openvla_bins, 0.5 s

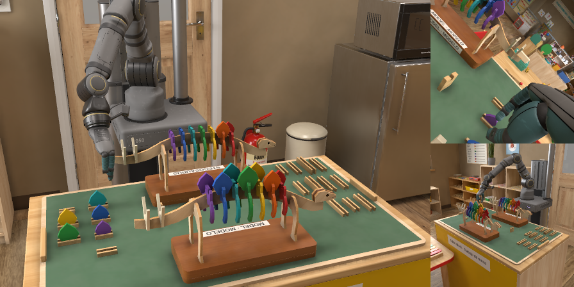R -259 74 1141, 0 91 41, 31 39 -87, 6, tips 13 25 104, 13 53 105, 6 36 62. Base. Camera 653, 0 -92 -39

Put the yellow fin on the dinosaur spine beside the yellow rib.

65 171 123 126 128 127 21 128 128 128 128 128 128 128 128 128 128 128 128
